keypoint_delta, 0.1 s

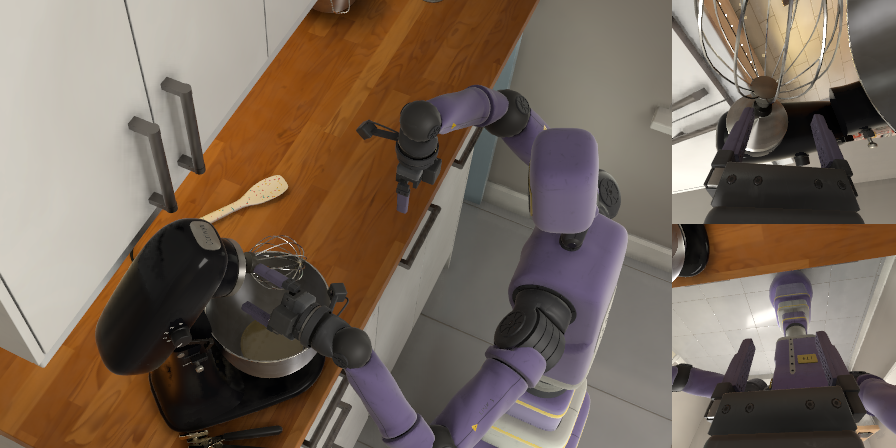R 141 1249 936, 0 100 0, 44 0 90, 68. L -114 1234 726, -83 -1 56, -30 86 -42, 64. Camera 1534, 1 82 57, 100 -1 0

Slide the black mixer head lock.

R500500500 L488519491505485492468550457
